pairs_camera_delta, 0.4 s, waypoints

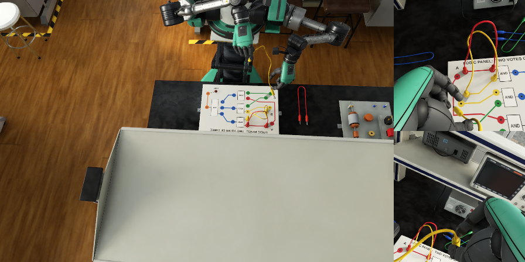R 222 -304 1155, 33 55 76, -14 83 -54, 2, tips 15 33 124, 16 55 126, 7 45 63, -10 43 56, -22 42 51. L 355 -228 1334, -37 19 91, -24 -97 10, 19, tips 15 -24 125, 15 -70 125, 7 -44 74, -10 -40 66, -22 -39 59. Base. Camera 1396, -8 -39 -92

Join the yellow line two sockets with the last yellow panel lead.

R: position x=-90 y=+39 z=-5 rotation rx=+4.3 ry=-6.3 rz=+0.1 grip=-2 thumb thumb_x=+1 thumb_y=+9 thumb_z=-3 index index_x=+1 index_y=-9 index_z=-3 middle middle_x=+0 middle_y=-1 middle_z=+0 ring ring_x=+0 ring_y=+0 ring_z=+0 little little_x=+1 little_y=-1 little_z=+0 | L: position x=-80 y=+16 z=+26 rotation rx=-8.6 ry=+0.1 rz=-12.2 grip=-1 thumb thumb_x=+0 thumb_y=+0 thumb_z=+0 index index_x=+0 index_y=+0 index_z=+0 middle middle_x=+0 middle_y=+0 middle_z=-1 ring ring_x=+0 ring_y=+0 ring_z=-1 little little_x=+0 little_y=+0 little_z=+0 | base forward=+0 left=+0 turn_left=+0.0
